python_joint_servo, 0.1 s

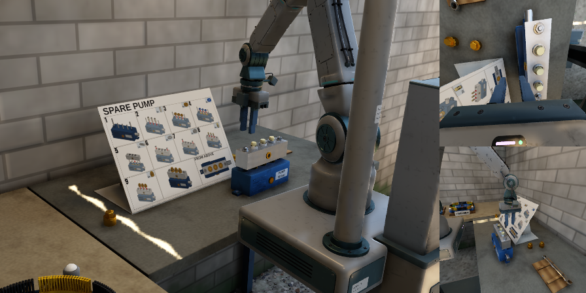R joints 13 19 2 118 2 44 -108, 477 -76 173, 0 4 -100, -100 -9 0, 26. Torso joints 577. Base. Camera -537 845 587, 74 -59 -33, -61 -79 4
arm.servo_j([0.227, 0.330, 0.034, 2.054, 0.035, 0.769, -1.877])
arm.gripper.move(0.026)
torso.move(0.577)
base.move(0.000, 0.000, 0.000)

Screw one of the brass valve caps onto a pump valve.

arm.servo_j([0.292, 0.523, 0.033, 1.843, 0.138, 0.818, -1.956])
arm.gripper.move(0.033)
